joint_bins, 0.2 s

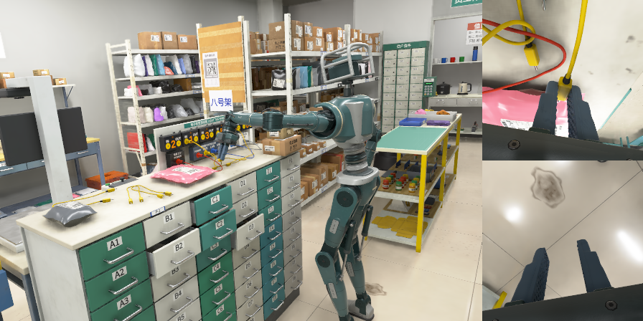R joints 2 57 -85 80 -164 25 -81, 93 -379 584, -1 -1 -100, 44 90 -1, 34. L joints 120 75 -120 95 71 -95 101, 439 548 1114, 4 46 -89, -99 10 1, 13. Torso joints 486. Base. Camera -747 1786 1515, 63 -74 -24, -77 -64 -6

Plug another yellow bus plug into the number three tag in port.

128 128 128 128 128 128 128 78 137 129 139 139 130 130 86 0 128 128 128 128
